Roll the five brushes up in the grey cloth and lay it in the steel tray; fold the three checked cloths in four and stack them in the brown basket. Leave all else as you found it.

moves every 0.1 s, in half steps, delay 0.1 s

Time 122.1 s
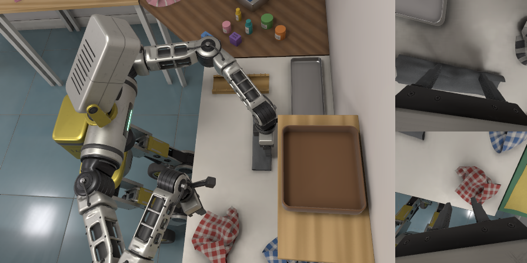C561 R458771323517598498540491409045e415727261 L516805388507600499490500400088e470738446

L495486501499500497500
L489480503
L477480503500500496500
L470486503499500495500
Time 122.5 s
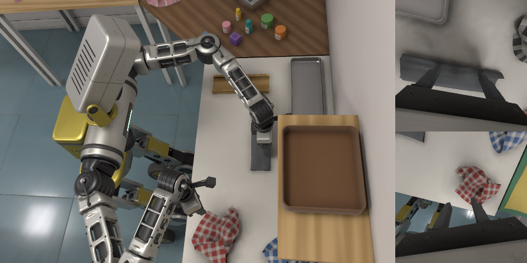C561 R458771323517598498540491409045e415727261 L514802389509600499490500400088e470736448

L467494504500500493500
L470502503500500493500
L476510502
L486516501
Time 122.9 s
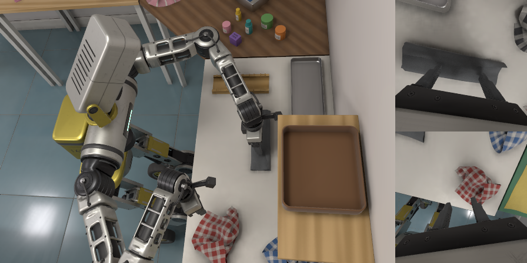C561 R458771323517598498540491409045e415727261 L506802389514599499490500400088e469735455

L493518500500500500500
L496514500
L497510501
L499506502
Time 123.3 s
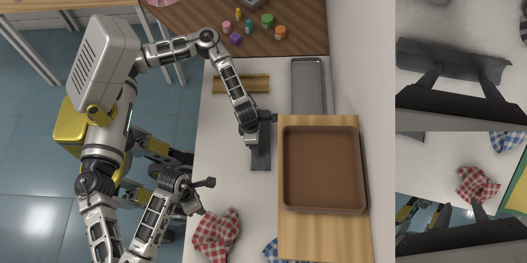C561 R458771323517598498540491409045e415727261 L505804390514599499490500400088e469736455

L500504500
hold
hold
hold
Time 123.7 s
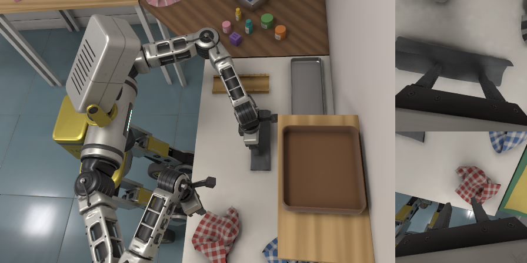C561 R458771323517598498540491409045e415727261 L505805390514599499490500400088e469737455

hold
L502502501
L502504501
hold
L504504500
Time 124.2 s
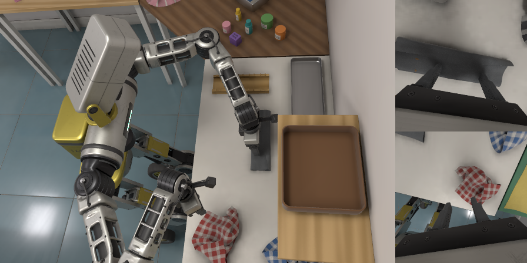C561 R458771323517598498540491409045e415727261 L505805390514599498490500400088e469737455

L512504500
L517504498
L520502498
L520502498
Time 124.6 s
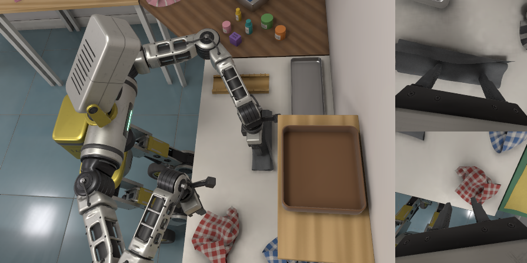C561 R458771323517598498540491409045e415727261 L508805389514599498490500400088e469737454

L522502499
L522502499
L520502498
L520502498
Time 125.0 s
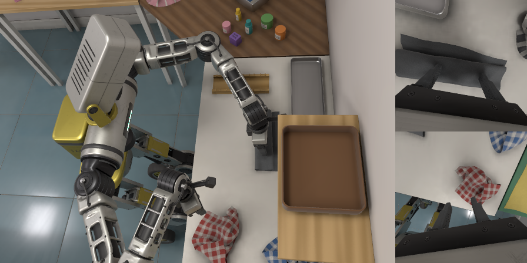C561 R458771323517598498540491409045e415727261 L513805389514599498490500400088e470738451

L523502497
L523500497
L520500498
L520502498
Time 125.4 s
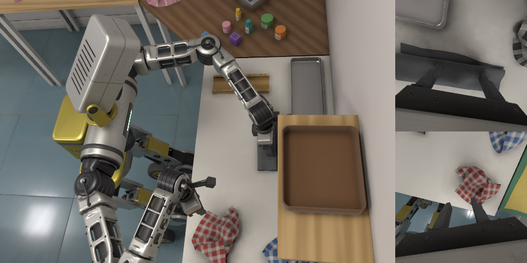C561 R458771323517598498540491409045e415727261 L517805388514599499490500400088e470738449

L522502499
L520502498
L520502498
L520502498
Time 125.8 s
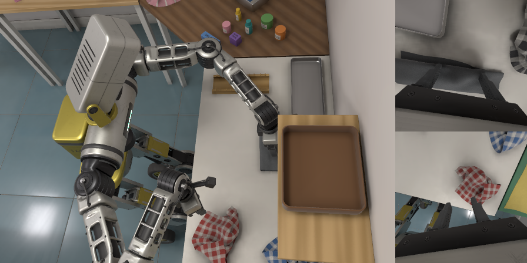C561 R458771323517598498540491409045e415727261 L521805388514599499490500400088e470739446

L520502498
L515502497
hold
L503502499
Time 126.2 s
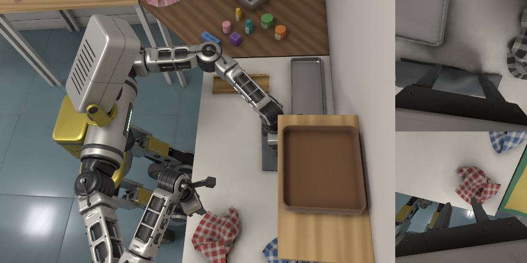C561 R458771323517598498540491409045e415727261 L525805388514599498490500400088e470740442

hold
hold
hold
R505502503503498499500
R511502509503494499500
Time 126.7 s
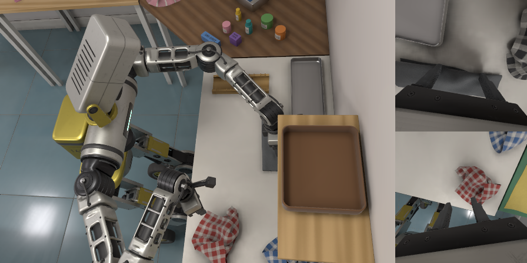C561 R458771323517598498540491409045e415727261 L525805388514599498490500400088e470740442

R520504514505488499500
R526506520511484497500
R533510526514480496500
R540512530515476495500
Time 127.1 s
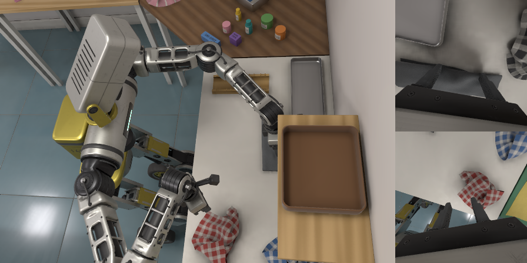C561 R462772327518598506549496413045e417729262 L525805388514599498490500400088e470740442

R544512535517474494500
R546510536519472495500
R546510536519472495500
R545512538517472494500
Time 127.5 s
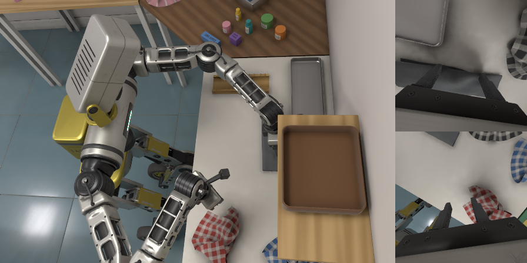C561 R471774333519596520564503423045e420731263 L525805388514599498490500400088e470740442

R544512535517472494500
R544512535519472495500
R543510537520474493500
R545512538518474492497
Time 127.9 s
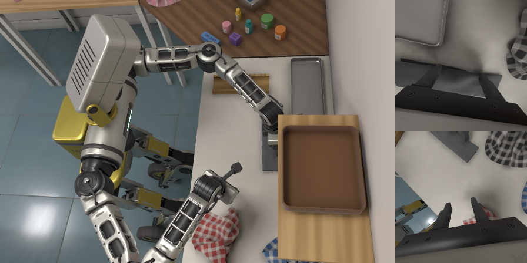C561 R482777342516591539580511442045e427736267 L525805388514599498490500400088e470740442

R545514538519474491500e527518521
R545516538520476489496e524518519
R547518539521480487500
R548518542524480486497
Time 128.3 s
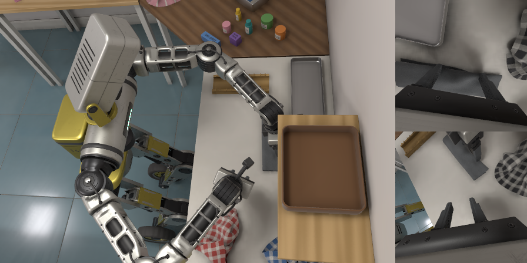C561 R490780350513584553590512458040e432739271 L525805388514599498490500400088e470740442

R548518542524480486500
R546520541522482485497
R546520541523482484500
R546520541523482484497
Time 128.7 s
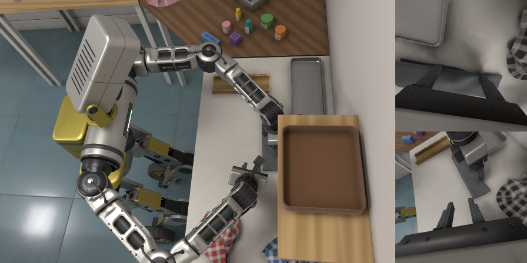C561 R501784359512572569596509473034e437747277 L525805388514599498490500400088e470740442

R542522536521484487500
R537522531518486489500
R533524524512490491500
R527528518510494492500
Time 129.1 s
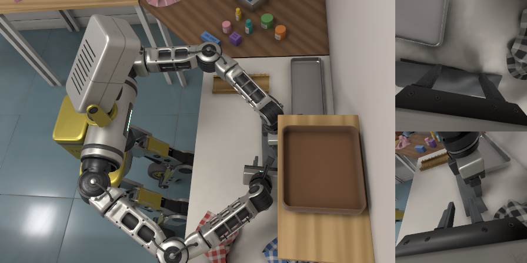C561 R511789368508558581599502488031e444758288 L525805388514599498490500400088e470740442

R522530510
R516532505503498499500
R514530504
R512530503
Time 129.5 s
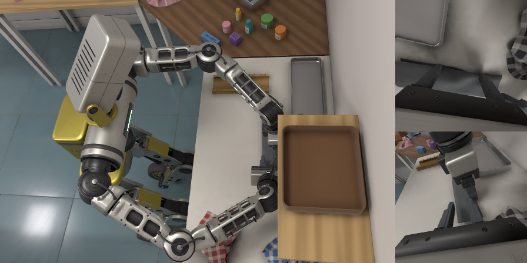C561 R515796370507554584600500491031e446762294 L525805388514599498490500400088e470740442

R512526500
R509520501
R506514501
R504508500
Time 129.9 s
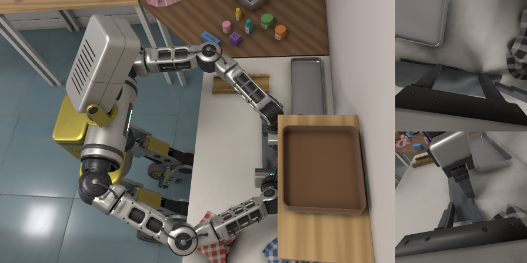C561 R517801370508554584600500491031e446764297 L525805388514599498490500400088e470740442

R503504499
hold
hold
R497494498e499490490 L499498502501500498500
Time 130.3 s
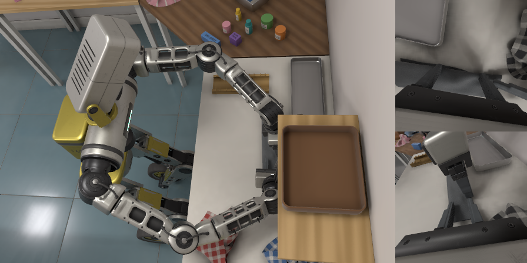C561 R518802370508554584600500491031e447764298 L525805388514599498490500400088e470740442

R493484496 L498494503502502497500
R488472493500502500500 L497490505501504494500
R482464492497502501500 L495486504501508494500
R475458483494506503500 L494484506501512494500
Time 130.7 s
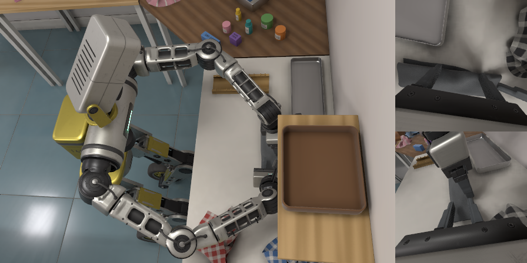C561 R515798369508555583599500490031e446762294 L525804388517599499488501401088e470739444

R469456477493508505500 L494484506503518495500
R463462472490510508500 L493486508505524496500
R461470468487512511500 L493490505506526497500
R458476464484514512500 L494496503506528497500
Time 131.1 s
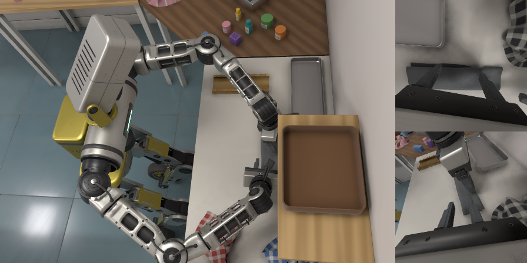C561 R508789364511561579598504483031e441756284 L523801390521598499473504404088e470737448

R458478464483514513500 L495498501507532500500
R457480463483516513500e475460464 L495498501506532501500
R457482463483516513500e474458466 L495496501507532500500
R457482463483516513500 L495496501507532500500
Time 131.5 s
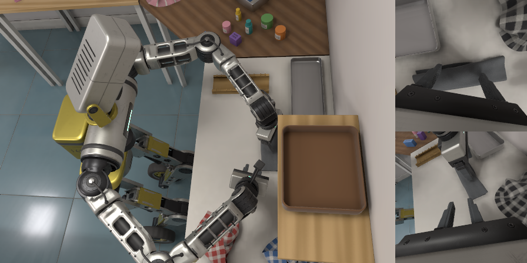C561 R499784356514572568595510470031e435748275 L522800390521598499451509413088e470736450

R457482463482516515500 L496498502507532500500
R458480461480516514500 L496498502505532499500e501490505
R457480463481516512500 L494498503505532499500
R457482463483516513500 L494498503506532501500
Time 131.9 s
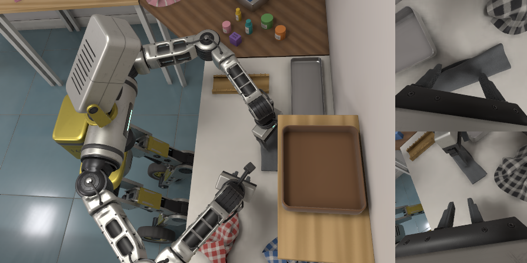C561 R490780347515582556589514457031e429741269 L521799391521598498432514428088e470735451

R457484463483518513500 L495500501506532501500
R459486467482520511500 L496502500506530501500
R460488470482522508504 L496502500507530504500
R460490470481524505500 L496502500507532504500
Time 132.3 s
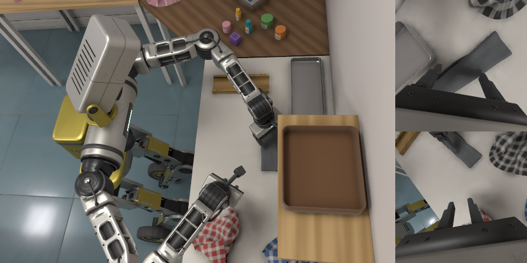C561 R480776340515589543580514442031e423736265 L520799391520598498417516447088e470735452

R460492470481524505503 L496504500504532505500
R461492472481526505500 L496506500504530505500
R462492473481526505500 L497506501506530506500
R462492471481526505500 L496504500506532506500
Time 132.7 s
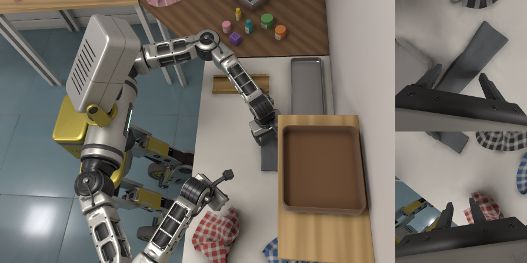C561 R471774333519595524565506424038e418732262 L519800391515599498405514472088e470736451

R461492472483526506505 L496504500504532505500
R461492472484526504500 L496504500504530505500e501496494
R462492473482524503500 L496504500505528503500
R467494476484520504500 L497504501505524503500
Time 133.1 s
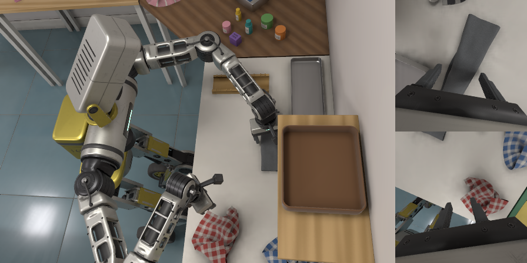C561 R463773327520598509551498414043e416730261 L518801391511599498401511493088e470736450

R475494483488516505500 L497504501504520505500
R481496489494512503500 L498502499502514504500
R488498493495508501503 L498500499502508501500
hold
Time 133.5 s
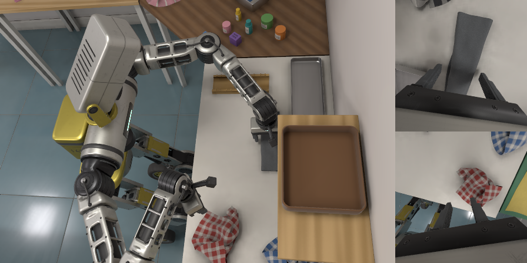C561 R458771324518598499541492409045e415728261 L517802391509600500401509507088e470736449

hold
hold
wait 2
L500504500
L500506500499500502500
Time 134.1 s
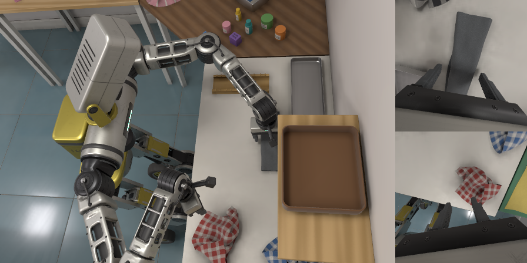C561 R458771323518598498540491409046e415728261 L517802391509600500401509507088e470736448

L500512500500500504500
L501514498501500505497
L500516500500500507500
L500518500499502506500
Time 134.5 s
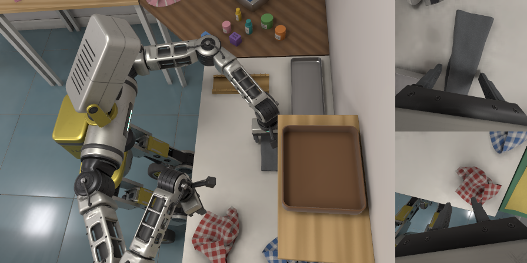C561 R458772323518598498540491409046e415728261 L517804391506600500400506507085e470737447

L500518500499500506500
L500514500501500505500
L500510500
L501508498501500503500
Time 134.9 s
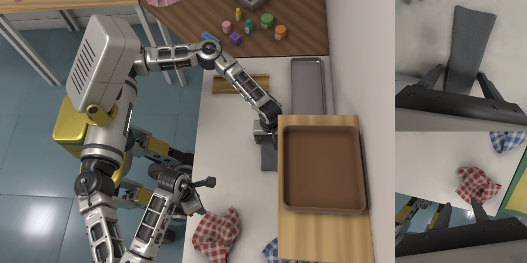C561 R458772323518598498540491409046e415728261 L517808391501600500400501508085e470740445

L502504501499500502500
hold
R498500499 L500500500
hold
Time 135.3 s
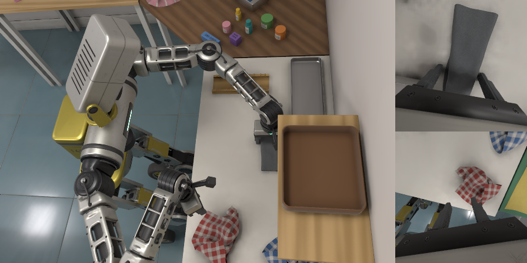C561 R458772323518598498540491409046e415728261 L517809391500600500400500508085e470741444

hold
hold
L500500500500500500492
hold
hold
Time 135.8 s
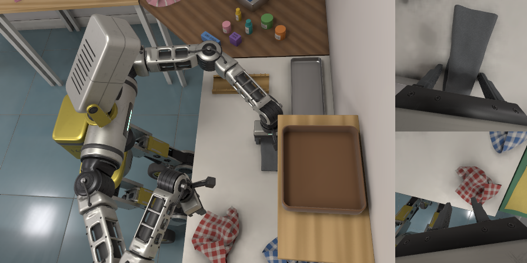C561 R458772323518598498540491409046e415728261 L517809391500600500400500508080e470741444

hold
L500500500500500500493
hold
hold
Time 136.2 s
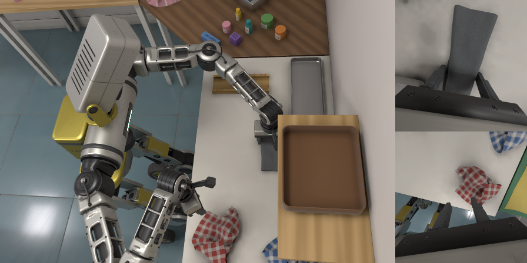C561 R458772323518598498540491409046e415728261 L517809391500600500400500508070e470741444

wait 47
L500500500500500500491
hold
hold
hold
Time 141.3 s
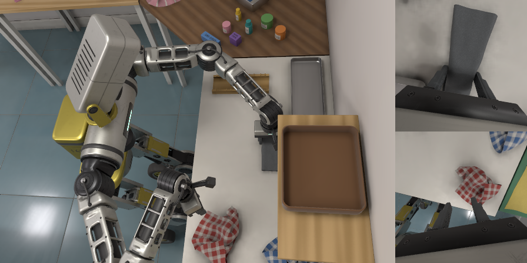C561 R458772323518598498540491409046e415728261 L517809391500600500400500508061e470741444

L500500500500500500494
hold
hold
hold
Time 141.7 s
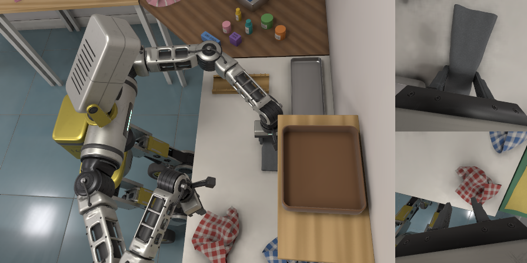C561 R458772323518598498540491409046e415728261 L517809391500600500400500508056e470741444

L500500500500500500492
hold
hold
hold
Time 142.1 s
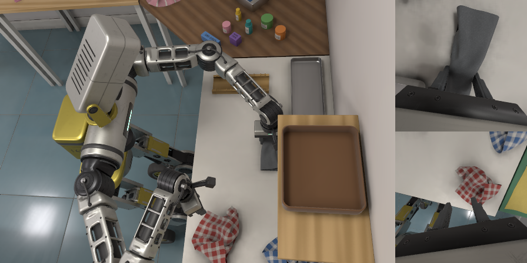C561 R458772323518598498540491409046e415728261 L517809391500600500400500508052e470741444

L500500500500500500490
hold
L500500500500500500490
hold
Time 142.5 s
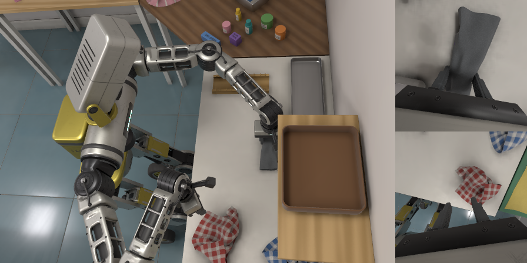C561 R458772323518598498540491409046e415728261 L517809391500600500400500508051e470741444

hold
hold
hold
hold
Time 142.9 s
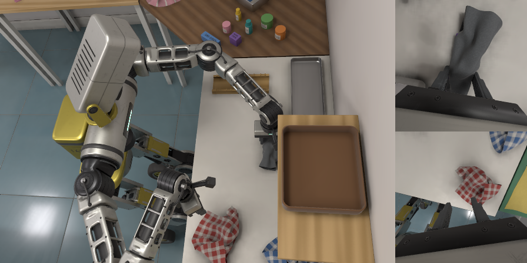C561 R458772323518598498540491409046e415728261 L517808391500600500400500508052e470741444

hold
hold
hold
hold
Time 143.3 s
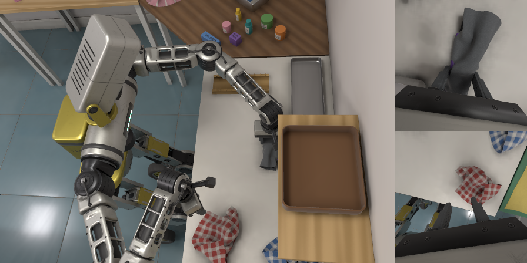C561 R458772323518598498540491409046e415728261 L517808391500600500400500508051e470741444

hold
hold
hold
hold
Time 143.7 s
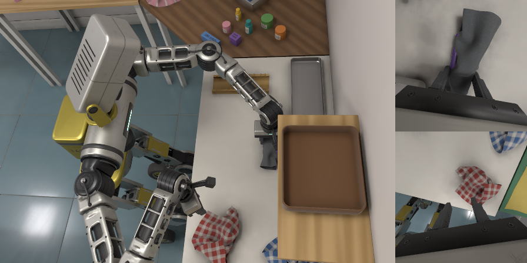C561 R458772323518598498540491409046e415728261 L517808391500600500400500508052e470741444

hold
hold
hold
hold
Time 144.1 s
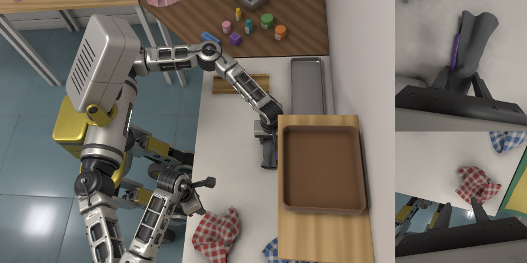C561 R458772323518598498540491409046e415728261 L517808391500600500400500508052e470741444

hold
hold
hold
hold
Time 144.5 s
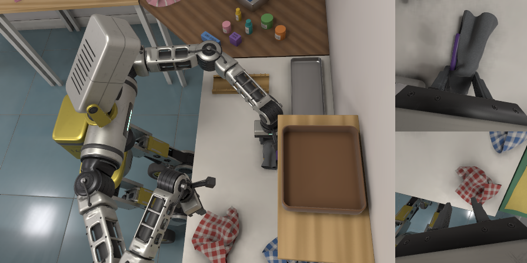C561 R458772323518598498540491409046e415728261 L517808391500600500400500508051e470741444

hold
hold
hold
hold
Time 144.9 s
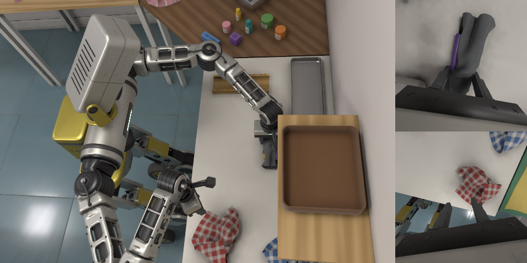C561 R458772323518598498540491409046e415728261 L517808391500600500400500508052e470741444

hold
hold
hold
hold
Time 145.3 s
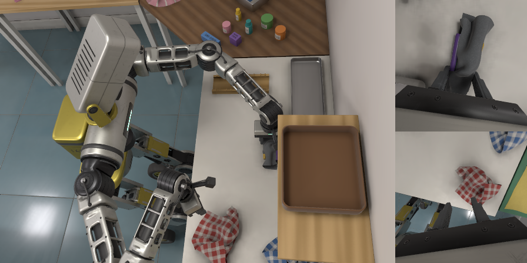C561 R458772323518598498540491409046e415728261 L517808391500600500400500508052e470741444

hold
hold
hold
hold
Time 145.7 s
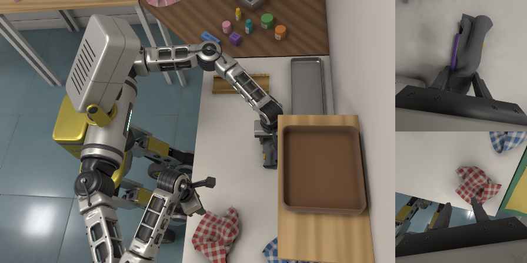C561 R458772323518598498540491409046e415728261 L517808391500600500400500508052e470741444

hold
hold
hold
hold
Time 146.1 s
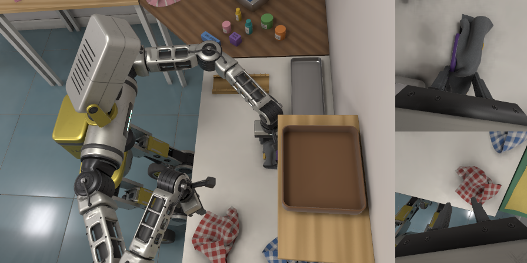C561 R458772323518598498540491409046e415728261 L517808391500600500400500508052e470741444

hold
hold
hold
hold
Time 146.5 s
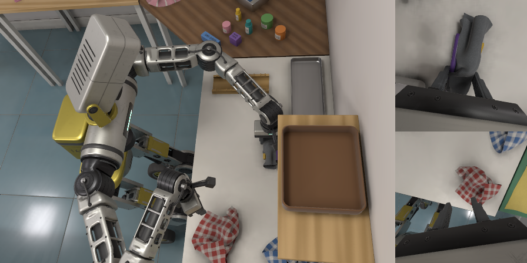C561 R458772323518598498540491409046e415728261 L517808391500600500400500508051e470741444

hold
hold
hold
hold
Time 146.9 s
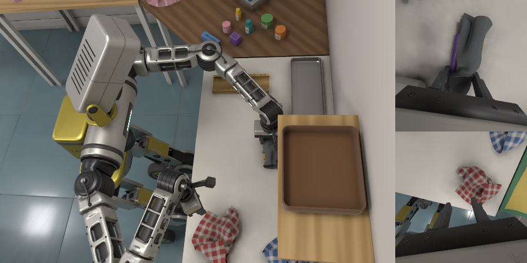C561 R458772323518598498540491409046e415728261 L517808391500600500400500508052e470741444

hold
L503500499501500498490
L502500501500500500490
L500500500500500500490
